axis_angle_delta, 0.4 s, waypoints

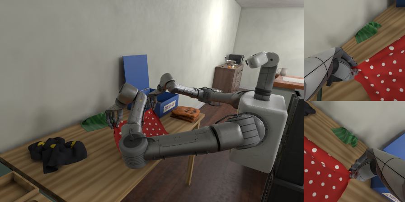R 692 -189 946, -9 0 -100, 100 -2 -9, 0, tips 17 43 135, 26 56 136, 8 58 135, -12 51 131. L 709 180 945, -9 0 -100, -99 7 9, 0, tips 19 -50 131, 26 -61 136, 7 -60 136, -11 -53 132. Base. Camera 62 974 1426, 46 -84 -31, -86 -50 7

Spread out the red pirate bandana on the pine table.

right position: -3.4 0.2 5.0; rotation: -0.03 0.65 0.76 4.2; thumb: 0.7 4.5 -2.6; index: -0.8 -2.6 -1.3; middle: -0.2 -1.3 -0.7; ring: 0.0 0.0 0.0
left position: -4.0 0.2 5.0; rotation: 0.07 0.99 -0.13 3.1; thumb: 0.4 -3.2 -1.9; index: -0.6 2.6 -1.2; middle: -0.2 1.5 -0.7; ring: 0.0 -0.1 0.0
base: 0.0 0.0 0.0
